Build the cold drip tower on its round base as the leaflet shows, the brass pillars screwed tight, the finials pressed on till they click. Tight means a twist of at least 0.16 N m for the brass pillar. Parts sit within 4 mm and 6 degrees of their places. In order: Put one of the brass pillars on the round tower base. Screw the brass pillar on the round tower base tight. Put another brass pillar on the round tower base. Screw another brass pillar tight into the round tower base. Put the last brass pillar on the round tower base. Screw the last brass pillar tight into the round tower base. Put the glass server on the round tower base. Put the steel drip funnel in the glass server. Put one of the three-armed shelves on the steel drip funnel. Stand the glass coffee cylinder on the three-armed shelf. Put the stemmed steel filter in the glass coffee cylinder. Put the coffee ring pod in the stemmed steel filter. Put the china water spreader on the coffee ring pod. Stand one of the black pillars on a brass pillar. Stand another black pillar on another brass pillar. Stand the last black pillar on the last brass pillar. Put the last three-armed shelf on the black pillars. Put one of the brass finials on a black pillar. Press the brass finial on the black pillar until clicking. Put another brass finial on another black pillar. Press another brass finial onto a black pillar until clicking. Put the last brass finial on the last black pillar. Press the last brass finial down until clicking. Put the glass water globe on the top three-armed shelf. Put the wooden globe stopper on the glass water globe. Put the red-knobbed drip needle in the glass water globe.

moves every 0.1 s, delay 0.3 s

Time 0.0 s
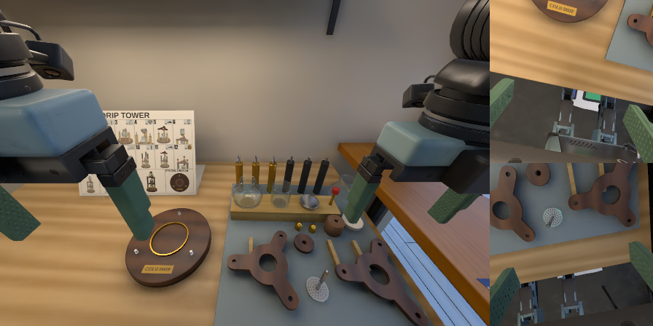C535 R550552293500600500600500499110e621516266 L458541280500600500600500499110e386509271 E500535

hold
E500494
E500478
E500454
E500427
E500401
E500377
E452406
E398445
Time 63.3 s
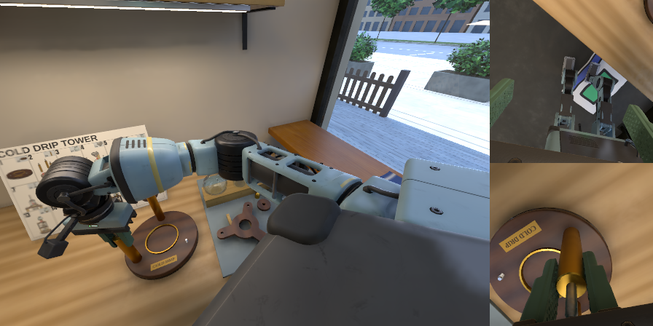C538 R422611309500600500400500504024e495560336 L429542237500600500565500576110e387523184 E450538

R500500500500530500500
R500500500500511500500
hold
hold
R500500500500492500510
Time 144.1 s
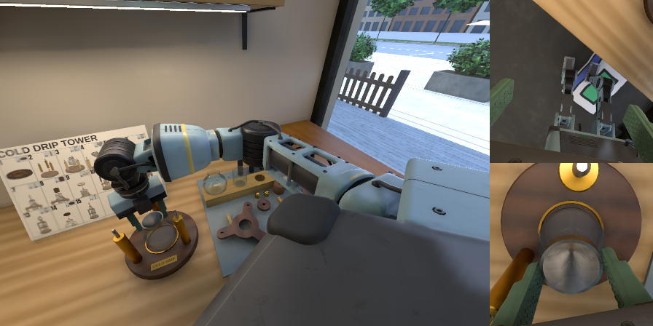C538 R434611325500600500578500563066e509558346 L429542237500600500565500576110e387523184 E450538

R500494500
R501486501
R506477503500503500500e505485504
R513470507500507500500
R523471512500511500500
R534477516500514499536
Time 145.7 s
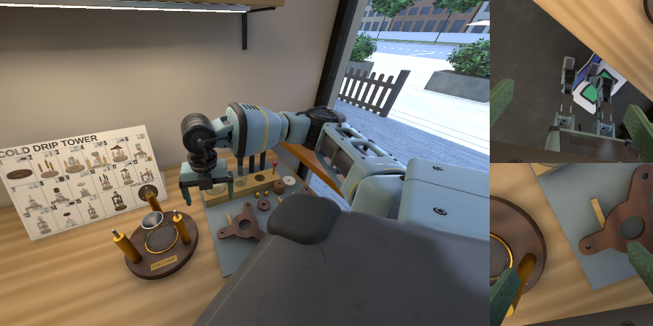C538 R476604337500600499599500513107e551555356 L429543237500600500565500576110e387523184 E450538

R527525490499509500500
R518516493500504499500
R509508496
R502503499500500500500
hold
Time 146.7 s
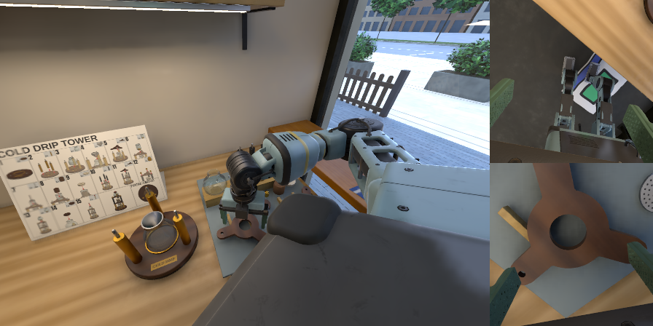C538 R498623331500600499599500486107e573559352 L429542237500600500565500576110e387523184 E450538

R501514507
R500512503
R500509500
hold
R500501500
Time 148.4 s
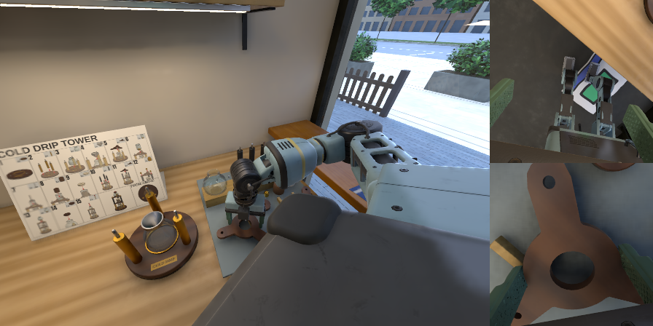C538 R500633337500600500599500486091e574561351 L429543237500600500565500576110e387523184 E450538

R480455491500491500500e478488507
R475457489500490500500e470487508
R470460488500490500500
R467464487500491500500
R463469486500491500500
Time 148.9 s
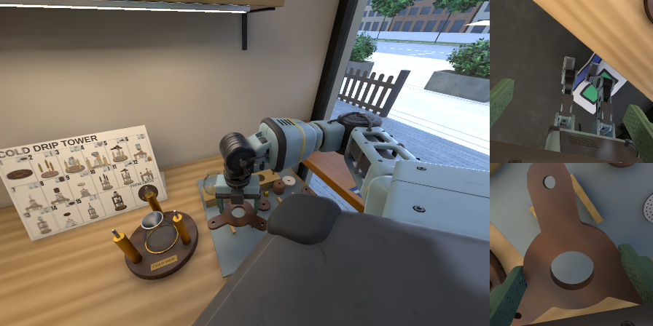C538 R493611334499600500600501499091e568555353 L429543237500600500565500576110e387523184 E450538

R459473485500490500500
R456479485500490500500
R454485485500491500500
R452492485500491501500e452493491
R451499485500491501500e454495488
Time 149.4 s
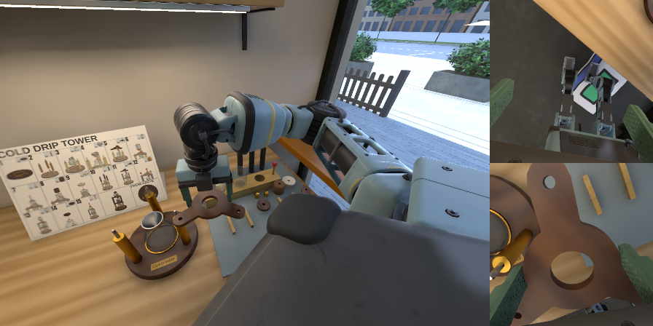C538 R474592327500600500598500518091e544550356 L429543237500600500565500576110e387523184 E450538

R454506486500491500500
R459512488500492500500
R469513492
R480510495500499501500
R490506498
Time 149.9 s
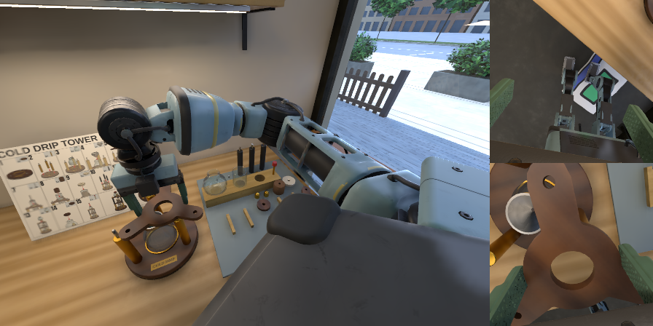C538 R448589319500600500594500535091e517547350 L429543237500600500565500576110e387523184 E450538

hold
hold
hold
R500500501
R499500503
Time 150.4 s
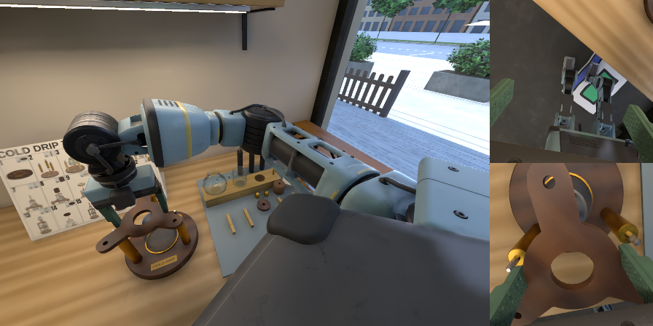C538 R438593316500600500592501539091e509549346 L429543237500600500565500576110e387523184 E450538

R498500505
R498500505
R498500505
R498501505
R498501505
R498500505
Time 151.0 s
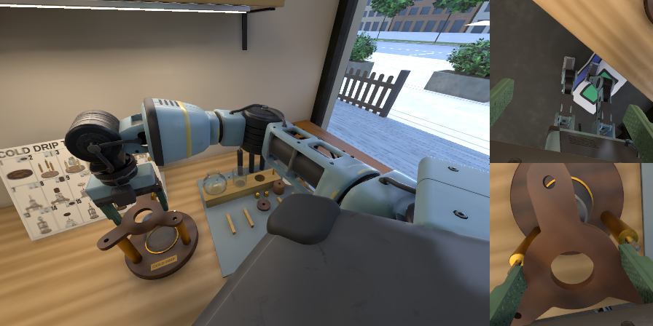C538 R437593318500600500592501538091e509549346 L429543237500600500565500576110e387523184 E450538

R498500505
R498500505
R498500505500499500500
R497500505
R497501505
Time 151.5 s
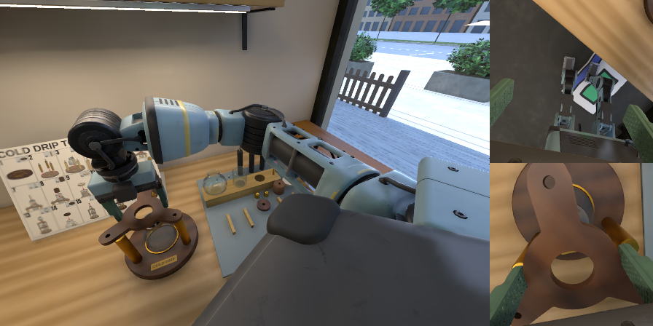C538 R436594321500600500592501538091e509549346 L429543237500600500565500576110e387523184 E450538

R498501504
R499500504
R498500505
R498500505
R498500505
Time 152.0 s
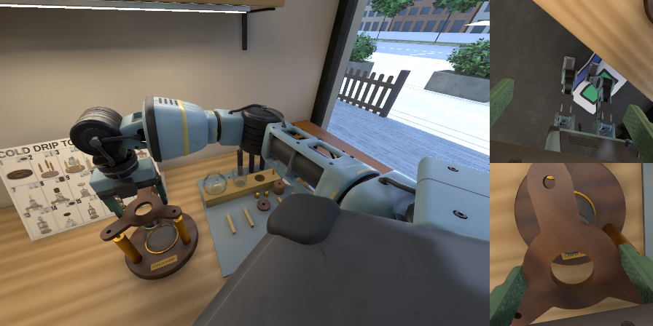C538 R435594323500600500592500539091e508549346 L429543237500600500565500576110e387523184 E450538

R498501505
R498501504
R499502502
R500503501
R500504500
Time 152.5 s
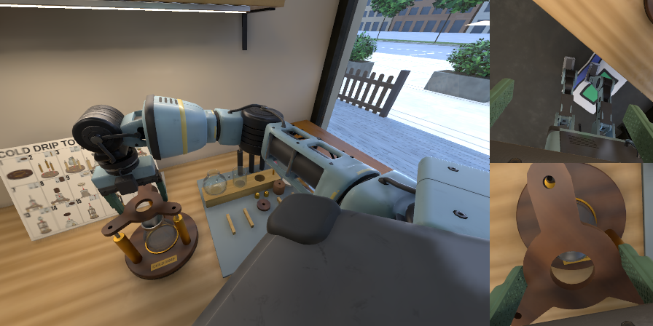C538 R434594326500600500592501539091e508549346 L429543237500600500565500576110e387523184 E450538

R500505500
R500505500
R500505500
R500505500
R500505500
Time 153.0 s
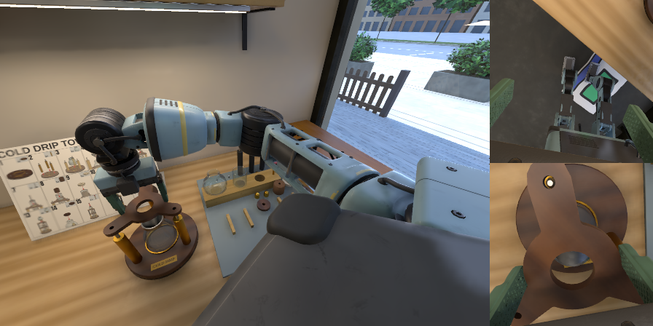C538 R433596327500600500592501539091e508550346 L429543237500600500565500576110e387523184 E450538

R500505501
R500505501
R500505500
R500506500
R500506500
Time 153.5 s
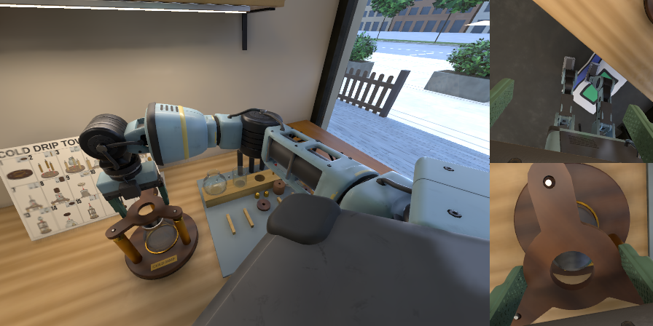C538 R433599327500600500592501539091e508552346 L429543237500600500565500576110e387523184 E450538

R500505500
R500504500
R500503500
R500502501
hold
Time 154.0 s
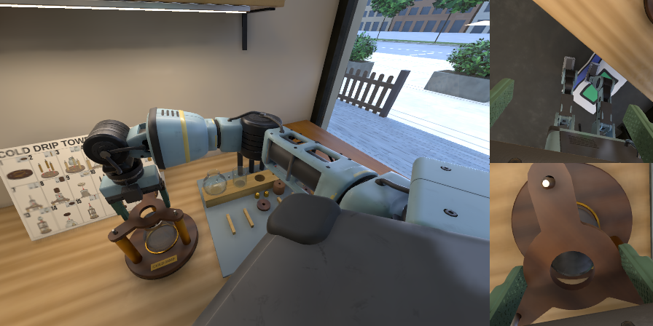C538 R433602327500600500592500539091e508553346 L429543237500600500565500576110e387523184 E450538

hold
R500501500500500500514
hold
hold
hold
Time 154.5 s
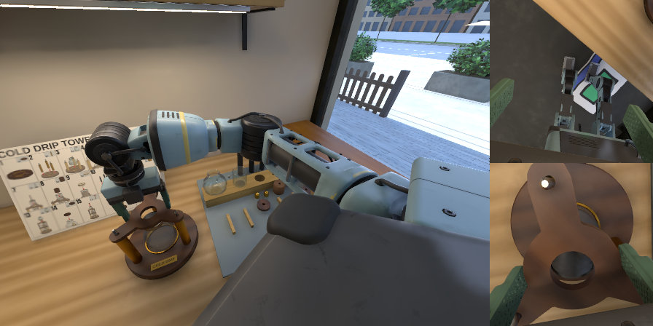C538 R433603327500600500592500539091e508554346 L429543237500600500565500576110e387523184 E450538

R500498500
R500492500
R501484501
R506474504500502500500
R513468508500504500500
